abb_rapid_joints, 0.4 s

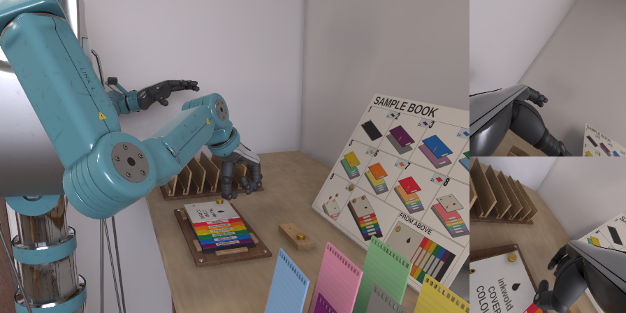R joints 22 29 -48 114 17 -70 29, 410 -94 59, 1 0 -100, 90 44 0, 14, tips 17 26 106, 17 67 108, 7 44 74. L joints -43 43 12 121 18 26 93, 347 293 241, 54 -84 -6, -80 -49 -34, 96, tips 15 12 123, 21 -106 124, 4 -106 125. Torso joints 417. Base. Camera 151 -943 384, 27 93 -25, 96 -28 -1
T_ROB_R: MoveAbsJ [22.2,29.0,-47.9,114.0,16.5,-70.2,28.8], vmax, fine, tool0;
T_ROB_R: g_MoveTo 14.5;
T_ROB_R: Set_thumb [17.3,26.0,106.4];
T_ROB_R: Set_index [17.1,67.2,108.2];
T_ROB_R: Set_middle [6.6,43.8,74.1];
T_ROB_L: MoveAbsJ [-43.5,42.8,12.3,121.2,18.0,25.8,92.7], vmax, fine, tool0;
T_ROB_L: g_MoveTo 96.0;
T_ROB_L: Set_thumb [15.1,11.9,123.1];
T_ROB_L: Set_index [21.2,-105.6,124.3];
T_ROB_L: Set_middle [4.1,-106.2,125.3];
Set_torso [416.8];
Set_base [0.0,0.0,0.0];

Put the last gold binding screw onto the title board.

T_ROB_R: MoveAbsJ [32.8,43.6,-47.7,98.9,55.7,-52.6,-9.4], vmax, fine, tool0;
T_ROB_R: g_MoveTo 14.2;
T_ROB_R: Set_thumb [17.2,25.9,106.3];
T_ROB_R: Set_index [16.7,67.2,108.1];
T_ROB_R: Set_middle [6.6,43.8,74.3];
Set_base [-0.2,-0.1,0.0];
